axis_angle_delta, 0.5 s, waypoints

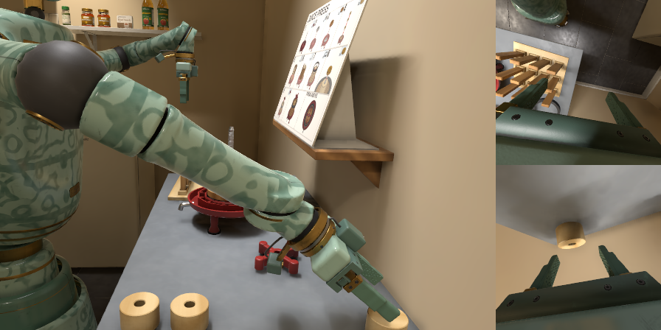R 732 -420 65, 77 -14 -63, 19 98 2, 74. L 389 425 276, 0 0 -100, 0 100 0, 110. Base. Camera 485 -851 362, 10 96 -24, 99 -10 4

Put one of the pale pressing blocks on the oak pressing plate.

right position: 0.7 -1.1 -2.7; rotation: -0.29 -0.96 0.01 0.7
left position: 0.0 0.0 0.0
base: 0.0 0.0 0.0
